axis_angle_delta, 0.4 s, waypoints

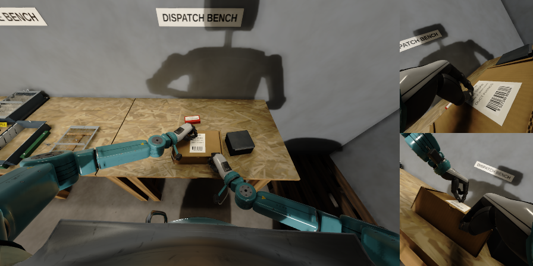R 389 -29 70, 47 43 -77, 79 18 59, 0, tips 15 38 124, 18 49 125, 6 44 71. L 518 45 100, 36 -44 -82, -73 40 -55, 0, tips 14 -39 121, 21 -46 123, 7 -43 71. Base. Head 2 51. Camera 98 3 642, 63 3 -78, 4 -100 0

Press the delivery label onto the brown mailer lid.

right position: 0.0 0.0 0.0; thumb: 0.0 0.4 -0.2; index: 0.0 0.1 -0.1; middle: 0.0 0.0 -0.1
left position: -3.5 0.1 -0.7; rotation: 0.58 -0.10 0.81 0.2; thumb: 0.1 0.6 0.2; index: -0.3 -0.5 0.2; middle: 0.0 0.0 -0.4
